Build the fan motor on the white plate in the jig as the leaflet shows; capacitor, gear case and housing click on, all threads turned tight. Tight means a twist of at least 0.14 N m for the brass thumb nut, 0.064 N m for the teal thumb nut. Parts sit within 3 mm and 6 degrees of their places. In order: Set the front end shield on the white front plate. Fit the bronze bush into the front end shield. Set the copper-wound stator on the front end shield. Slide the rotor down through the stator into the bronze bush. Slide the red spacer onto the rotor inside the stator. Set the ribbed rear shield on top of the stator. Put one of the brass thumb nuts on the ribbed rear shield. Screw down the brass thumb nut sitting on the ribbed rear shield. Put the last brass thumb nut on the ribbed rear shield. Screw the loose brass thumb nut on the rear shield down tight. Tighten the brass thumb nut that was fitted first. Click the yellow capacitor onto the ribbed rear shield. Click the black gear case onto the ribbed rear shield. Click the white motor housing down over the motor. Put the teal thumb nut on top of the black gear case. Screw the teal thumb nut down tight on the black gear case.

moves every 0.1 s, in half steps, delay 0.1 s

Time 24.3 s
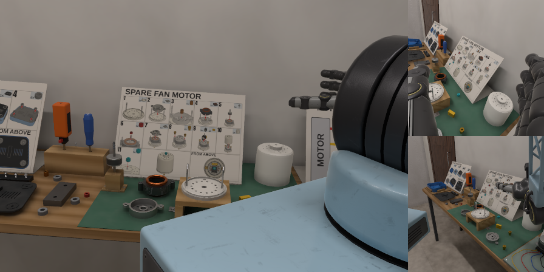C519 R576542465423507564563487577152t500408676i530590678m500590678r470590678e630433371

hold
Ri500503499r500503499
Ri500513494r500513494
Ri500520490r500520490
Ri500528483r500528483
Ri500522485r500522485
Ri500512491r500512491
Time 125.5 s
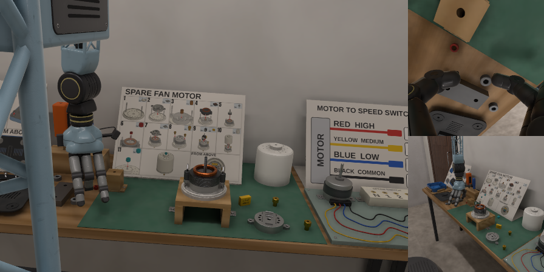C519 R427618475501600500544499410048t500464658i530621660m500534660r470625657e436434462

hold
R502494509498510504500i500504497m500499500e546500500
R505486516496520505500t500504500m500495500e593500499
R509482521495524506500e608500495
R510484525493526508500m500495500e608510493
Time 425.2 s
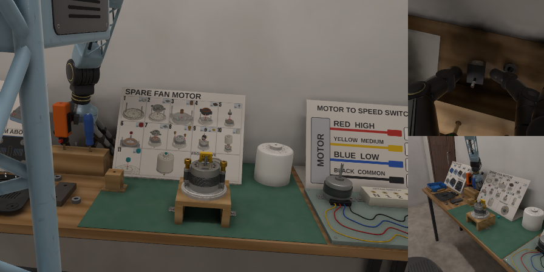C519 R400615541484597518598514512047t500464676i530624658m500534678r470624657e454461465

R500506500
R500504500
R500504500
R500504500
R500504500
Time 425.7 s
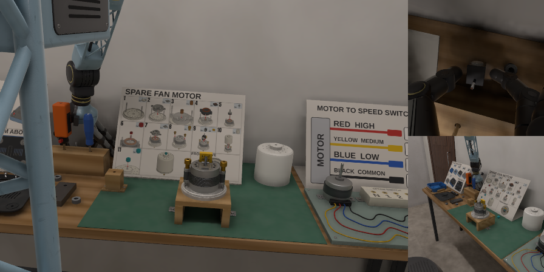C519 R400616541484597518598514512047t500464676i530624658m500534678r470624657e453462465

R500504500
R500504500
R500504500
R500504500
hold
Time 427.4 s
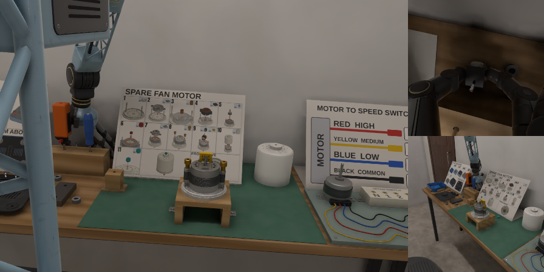C519 R400617541484597518598514512030t500472676i530624658m500525679r470624657e453463465

Rt500511496i500498502m500482493r500495504
Rt500519492i500494505m500469486r500493506
Rt500523491i500491507m500466484r500492506
Ri500491507m500465484r500492506
Ri500494504r500492506
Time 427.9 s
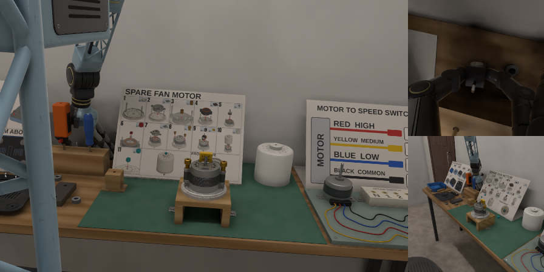C519 R400618541484597518598514512026t500474674i530612668m500523678r470616664e453463465

Ri500497502r500492505
Rr500492505
Rr500492505
Ri500502498r500492505
Rr500492505
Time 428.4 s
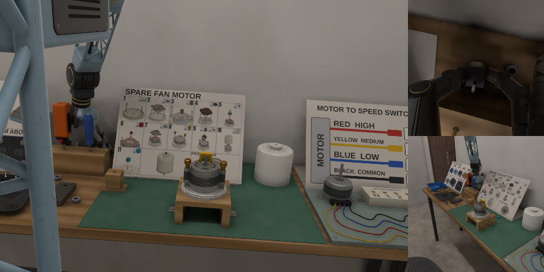C519 R400618541484597518598514512026t500474675i530605672m500523678r470604672e453463465

Rr500491504
hold
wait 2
R500498500
R500496500
R500494500
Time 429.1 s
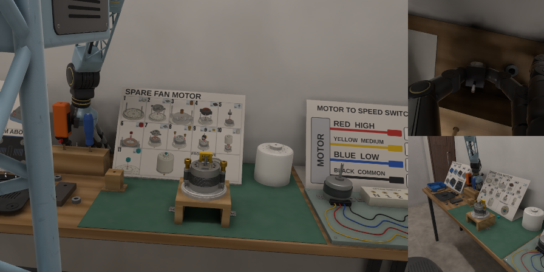C519 R400617541484597518598514512026t500474675i530602674m500523678r470595676e453463465

R500494500
R500494500
R500492500
R500492500
R500492500
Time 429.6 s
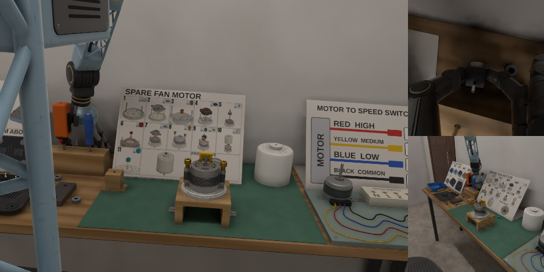C519 R400616541484597518598514512026t500474675i530602674m500523678r470595676e453461465

R502494499
R502494499
R500494500
R500492500
R500492500
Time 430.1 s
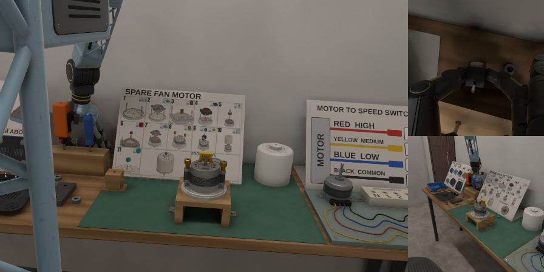C519 R400614541484597518598514512026t500474675i530602674m500523678r470595676e453460465

R502492499
R500492500
R500492500
R500492500
R500492500
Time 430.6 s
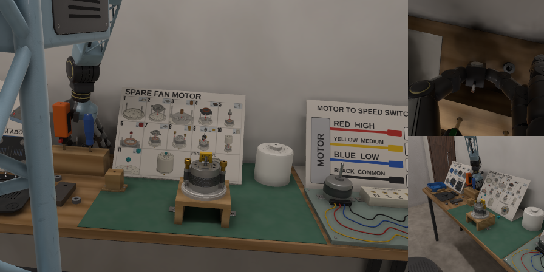C519 R400612541484597518598514512026t500474675i530602674m500523678r470595676e454458465

R501494502
R500494500
R500492500
R500492500
R500494500
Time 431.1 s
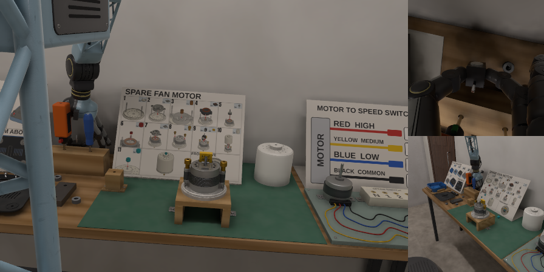C519 R400610541484597518598514512026t500474675i530602674m500523678r470595676e454456465

R500494500
R500492500
R502492499
R502492499
R500494500
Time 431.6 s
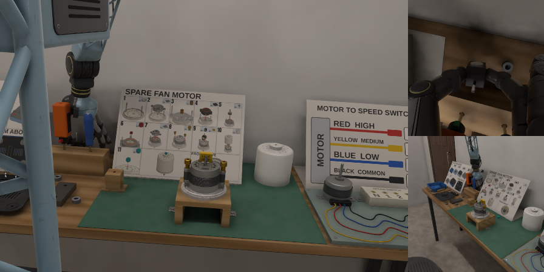C519 R400609541484597518598514512026t500474675i530602674m500523678r470595676e454455465

R500492500
R500492500
R500492500
R500494500
R500492500
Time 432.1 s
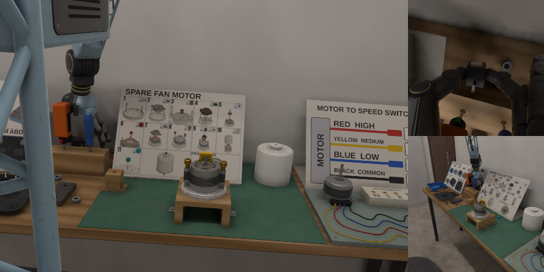C519 R400607541484597518598514512026t500474675i530602674m500523678r470595676e454453464

R500492500
R500492500
R500494500
R500494500
R500492500
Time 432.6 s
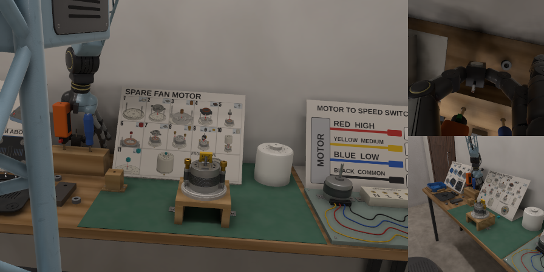C519 R400605541484597518598514512026t500474675i530602674m500523678r470595676e454452464

R500492500
R500492500e510496497
R500490500
R502490499
R499488498
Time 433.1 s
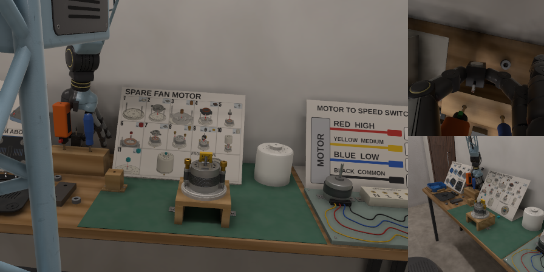C519 R400603541484597518598514512026t500474675i530602674m500523678r470595676e456450464

R499488498
R500488500
R500488497
R500488497
R500488497
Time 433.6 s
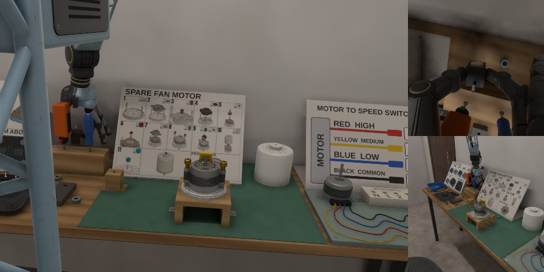C519 R400600540484597518598514512026t500474675i530602674m500523678r470595676e456448463

R500488497
R500488500
hold
R500498500
hold
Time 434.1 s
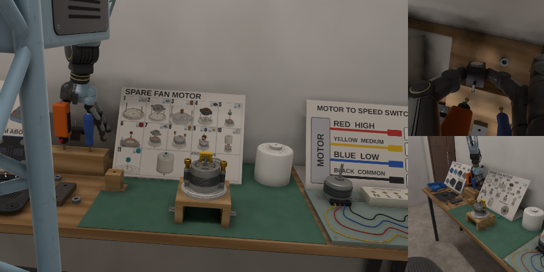C519 R400598540484597518598514512026t500474675i530602674m500523678r470595676e456446463

hold
R499496498
R500492497503500500500
R500486497
R499482496
R499478496502500499500
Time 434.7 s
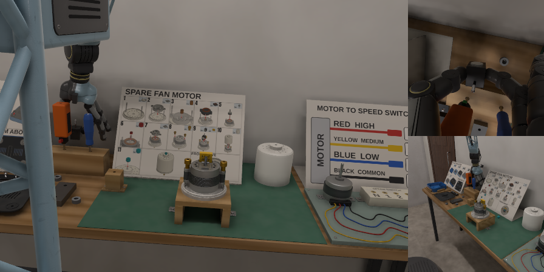C519 R400596540483597519598515512026t500474675i530602674m500523678r470595676e456443463

R499474496504500499500
R499466496504498499500
R498462494504498499500
R499458496504500499500e499456488
R498454494504500499500
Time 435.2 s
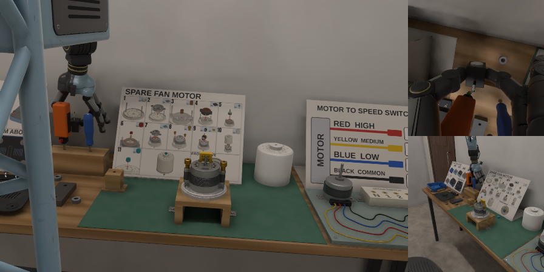C519 R400589539484596522598513513026t500474675i530602674m500523678r470595676e453435461

R501448494504500499500
R501444494
R499440496502498499500
R500432500
R503418498500496500500e532450476
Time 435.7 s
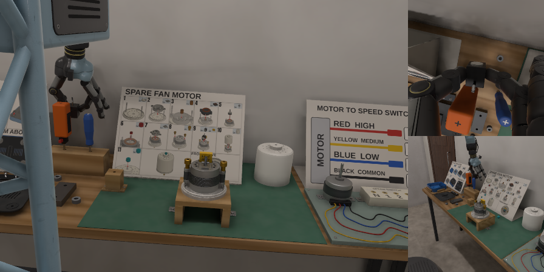C519 R399573537484595526598512514026t500474675i530602674m500523678r470595676e453419456

R512406493500490500500e552448470
R536414478498478501500e573448464
R558430463497468500500e582452459
R572452452497460500500e587462458
R575464447498454501500e588470457
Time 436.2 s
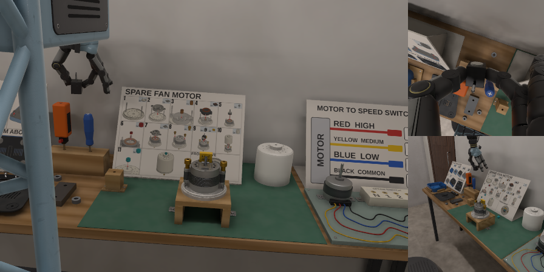C519 R408553532481595523594511531026t500474675i530602674m500523678r470595676e470405446

R577472446498452501500e592482459
R575476447496450501500e602500459
R577482449496448501500e612518459
R578486447497442500500e617528455
R580486446497438500500e614534455
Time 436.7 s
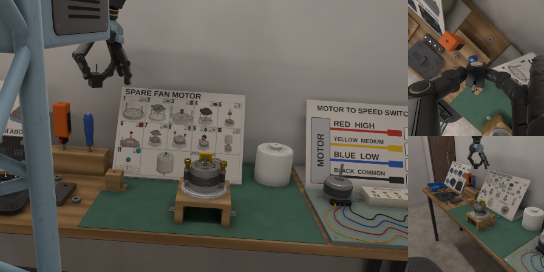C519 R428546518474596512571511569026t500474675i530602674m500523678r470595676e495404435

R584488442497434500500e607538453
R587490443497430500500e596538451
R589496439497426500500e586538454
R589496439499424498500e574534455
R588500440499424498500
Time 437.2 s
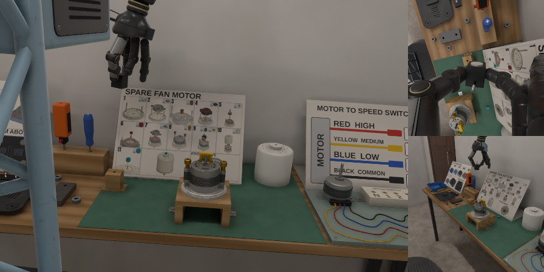C519 R450543502474596495517510598026t500474675i530602674m500523678r470595676e519412423

R586504438499424498500
R586506438499424498500e549524462
R586508438499424498500e545520460
R588514437499426498500t500521493m500465483r500500501e541516461
R586518438500428497500e537510459
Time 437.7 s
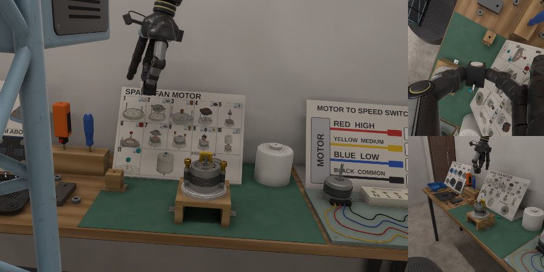C519 R473544486484597481451509587026t500474675i530602674m500523678r470595676e532417411

R584522438500430497500e535508458
R584526438500432497500e534512459
R582534439500436500500
R580542441500440500500
R574554445502444499500
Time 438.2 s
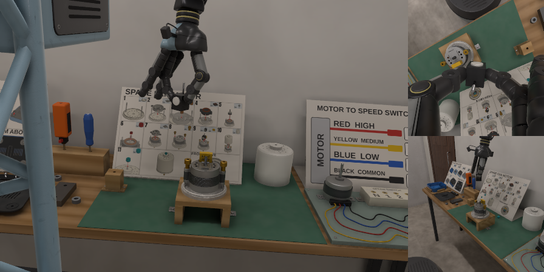C519 R496552470498597477410508543026t500474675i530602674m500523677r470595677e542420399

R565562453502450499500e528526471
R551572461502456499500e525540483
R536576472502464499500e518544497
R518568484502476499500e509540508
R504550495502486499500e504532512
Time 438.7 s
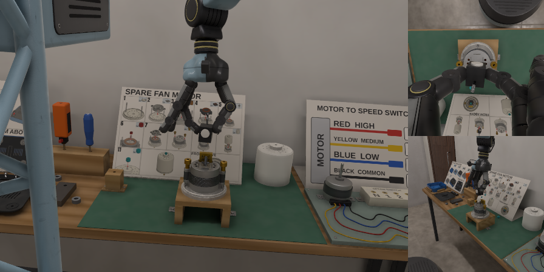C519 R511570460507598479400508504026t500474675i530602674m500523677r470595677e547429396

R500526500
hold
hold
hold
hold
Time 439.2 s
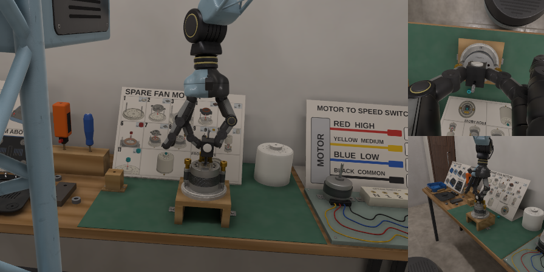C519 R511575459509598480400509500026t500474675i530602674m500523677r470595677e548432397

R498500497502500499500
R495502496503500498500
R494504495
R496506498500498497500
R499506498
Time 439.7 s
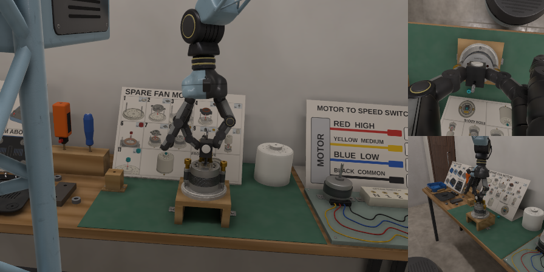C519 R510575459510598481401510500026t500474675i530602674m500523677r470595677e547431397

R499506498502500499500
R499506498
R502506499
R501506502
R500504500
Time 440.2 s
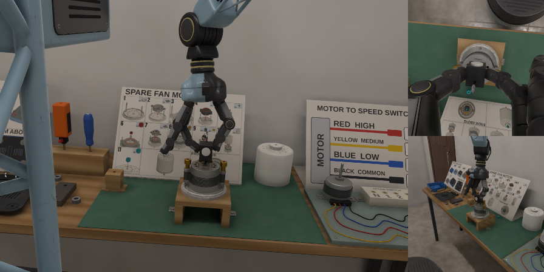C519 R510577459511598482401511500026t500474675i530602674m500523677r470595677e547432398

R500504500
R500504500
R500508500
R500510500
R500510500
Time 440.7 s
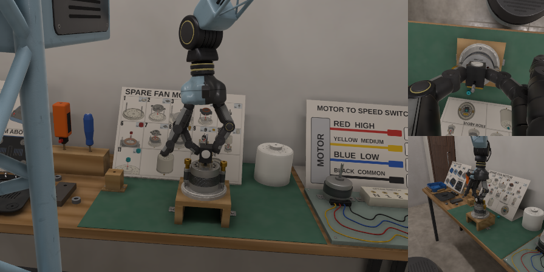C519 R510579458511598482401511500026t500474675i530602674m500523677r470595677e547433398

R498510501
R498512501
R497510500e504514499
R499508498e503512500
R499506498
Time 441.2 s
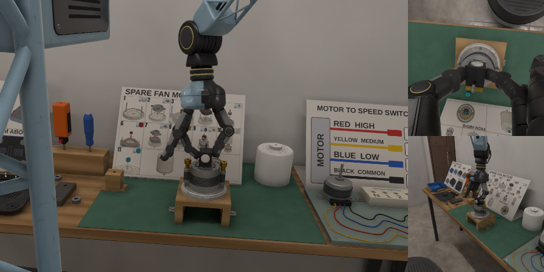C519 R510582458511598482401511500026t500474675i530602674m500523677r470595677e547436399

R500506500
R500506500
R500506500
R498508501
R498510501
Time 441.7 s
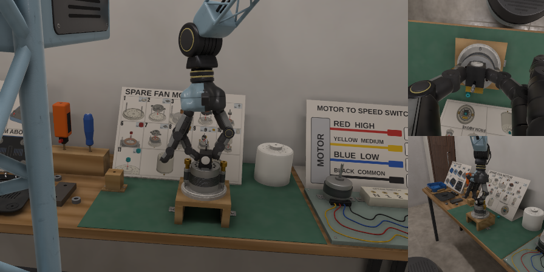C519 R510583459511598482401511500026t500474675i530602674m500523677r470595677e547436400

R500512500
R500514500
R498516501
R497518500
Rt500522492m500466485
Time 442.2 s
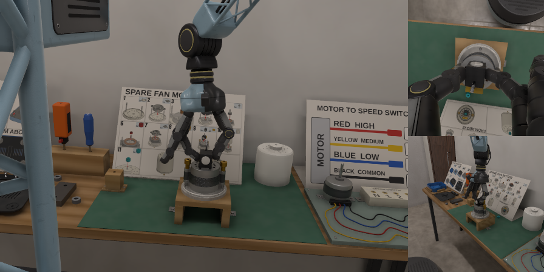C519 R510583459511598482401511500026t500474675i530602674m500522677r470595677e547436400

R500518500
R500514500
R500510500
R500506500
R500502500
R499500498
R497498500e504504495
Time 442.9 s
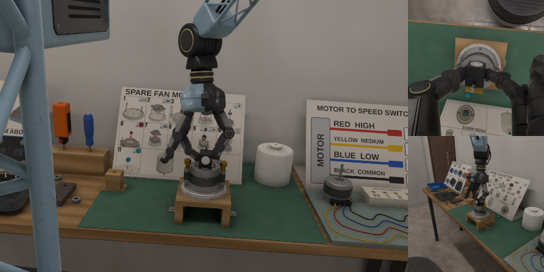C519 R510583459511598482401511500026t500474675i530602674m500523677r470595677e547436400

hold
R500498500
hold
hold
Rt500511496i500503498m500482493
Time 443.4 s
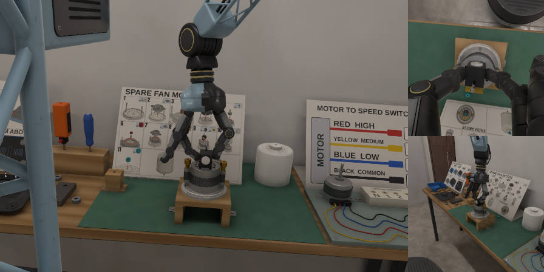C519 R510583459511598482401511500026t500473675i530601674m500523677r470595677e547436399

Rt500499500i500501500m500499500
Rm500501500
hold
Rt500500499
Rt500499500m500501500r500502499
Rt500495500i500505497m500506500r500507496
Rt500490500i500513491m500511500r500517491
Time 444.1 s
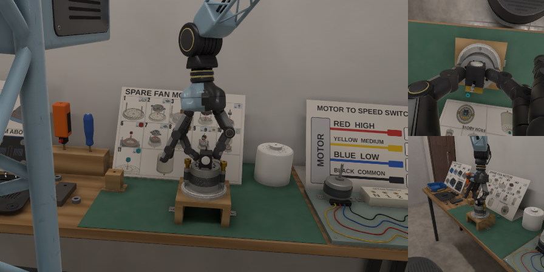C519 R510583459511598482401511500033t500470675i530603673m500527678r470597676e547436399

Rt500487500i500515489m500513500r500520488
Rt500487500i500510493m500512500r500516489
Rt500488500i500511491m500511500r500507494
Rt500488500i500508493m500511500r500506495
Rt500488500m500511500r500506495
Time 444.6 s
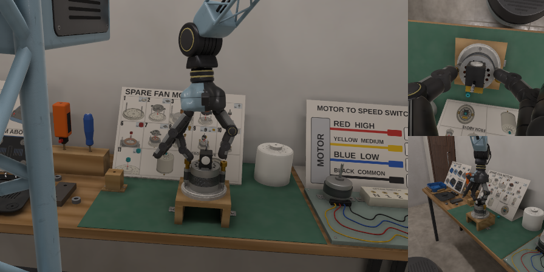C519 R510583459511598482401511500068t500453675i530621660m500544678r470614666e547436399

Rt500488500i500503497m500512500
Rt500488500i500502498m500512500r500506495
Rt500487500m500512500
Rt500487500m500511500
Rt500487500m500511500r500505496
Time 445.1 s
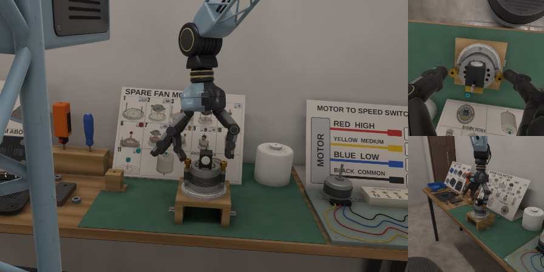C519 R510583459511598482401511500103t500435676i530624657m500562678r470617663e547436399

Rt500488500m500511500r500505496
Rt500487500m500512500r500505496
Rt500488500m500512500r500505496
Rt500488500m500511500
Rt500487500m500510500
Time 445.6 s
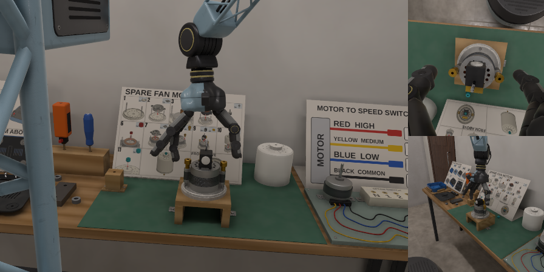C519 R510583459511598482401511500140t500417676i530625657m500580678r470623658e547436399

Rt500492500r500502498
Rt500497500m500503500
hold
Rt500501500
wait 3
R499492498
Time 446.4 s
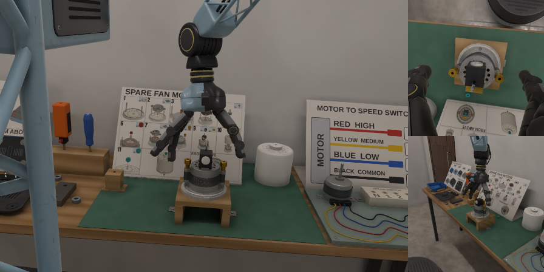C519 R510583459511598482401511500152t500411676i530625657m500587678r470623659e547436399

R499478498
R500462500498498501500
R500452503497494500500e497470490
R507446510496488501500
R514444515491480502500
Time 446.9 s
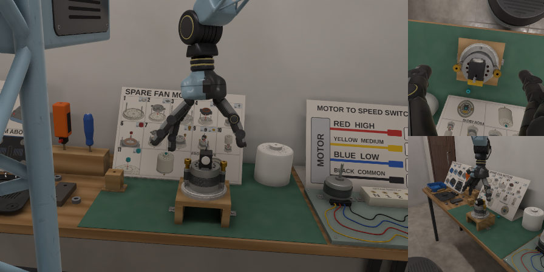C519 R510573459511598481401511495152t500411676i530625657m500587678r470623659e547429397

R524446524490474500500
R530454535489470499500e485484517
R533464540486466498500e487498523
R539472543486464498500e485504529
R540478545486462495500e481506535
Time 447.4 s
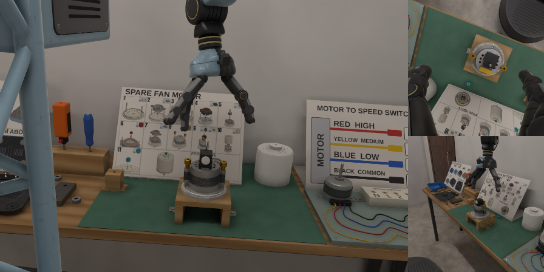C519 R518561468518595475406508466152t500411676i530625657m500587678r470623659e543426401

R540484545488462494500
R539490543488462494500
R539494543487462493500
R536498543488460491500e478510537
R535500542490460490500e481514535
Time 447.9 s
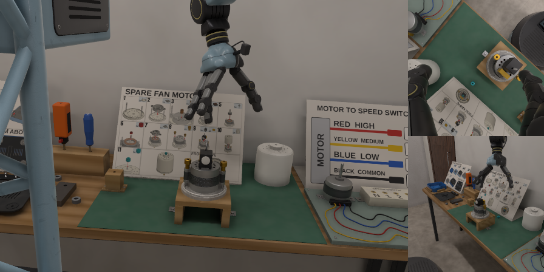C519 R529558480531591473425506434152t500411676i530625657m500587678r470623659e538428410

R535502539490462490500
R535504539491462489500
R533506540493462488500
R531506537493460488500e481504525
R532508536493462488500e486508521
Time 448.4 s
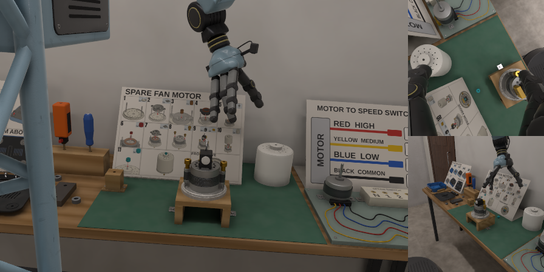C519 R538559489546586478450505414152t500411676i530625657m500587678r470623659e534429416

R532510536495462486500e488506517
R532512536496460485500e488506517
R531514534496460485500e490504513
R531516534496462485500e491506512
R532518536499462486500
